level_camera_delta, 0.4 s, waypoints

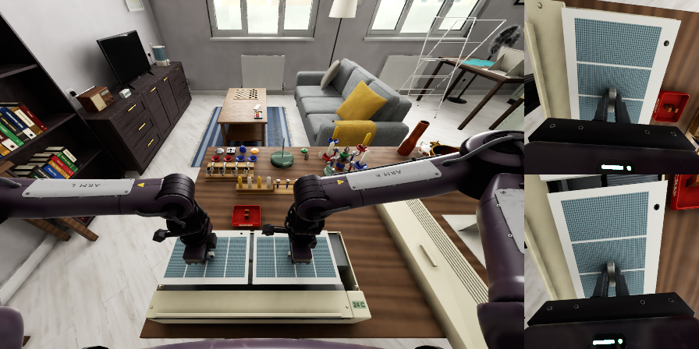R 102 572 214, 0 100 0, 0 0 100, 11. L -173 570 212, 0 100 0, -1 0 100, 11. Base. Head 0 45. Camera 751, 0 71 70, 100 0 0

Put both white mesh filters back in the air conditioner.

R500500500500500500489 L500501502500500500489 B500500500
